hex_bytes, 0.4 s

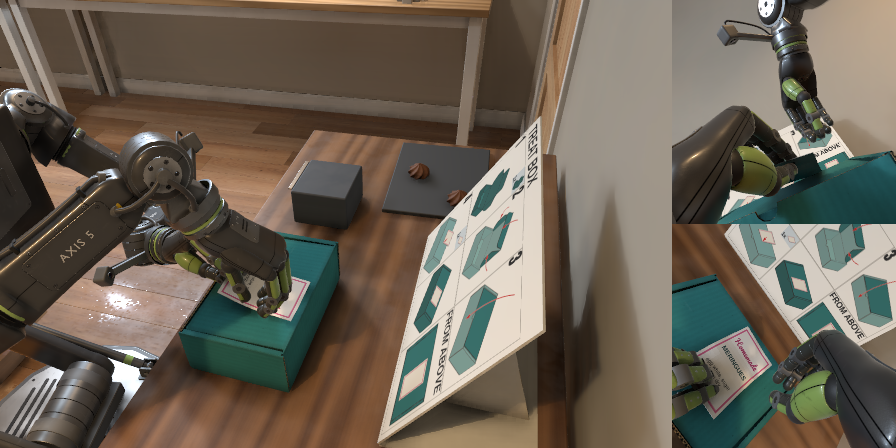R -131 493 485, -16 99 -3, 98 16 7, 7, tips 15 36 124, 21 58 125, 4 58 125, -12 59 122, -27 61 109. L -176 527 556, 78 32 -54, -33 94 9, 0, tips 15 -40 124, 21 -51 126, 4 -54 125, -13 -53 121, -28 -50 109. Base. Camera 636, -3 62 79, 100 5 0

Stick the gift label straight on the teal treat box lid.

800800800800800800EC68008008008008008008008008008008008008008008008318267BA80677D7D8FFF800800800800800800800800800800800800800800800800800800
